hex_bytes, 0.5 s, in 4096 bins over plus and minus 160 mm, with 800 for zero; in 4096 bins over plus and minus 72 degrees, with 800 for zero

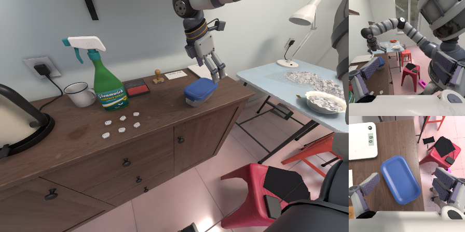R 138 206 442, 47 87 17, 33 0 -94, 120. L -220 18 100, 98 8 17, 17 0 -99, 120. Camera 349, 0 72 70, 100 0 0

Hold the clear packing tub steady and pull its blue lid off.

7097968628B8787677000549686B4895F8167F419A
